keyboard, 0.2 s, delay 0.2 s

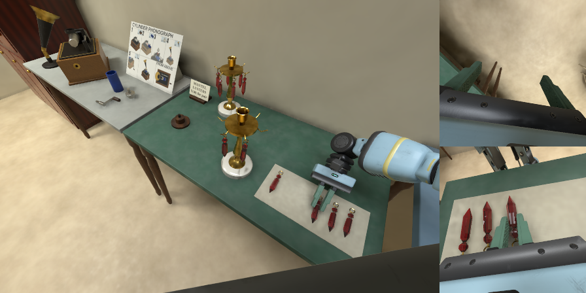R 315 566 255, -41 63 -65, -85 -1 53, 16. L -461 258 158, 0 100 0, -99 0 -15, 110. Base. Camera 586, 0 75 67, 100 0 0

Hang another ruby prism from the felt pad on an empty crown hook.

R> a1 r14 w1 q1 x4
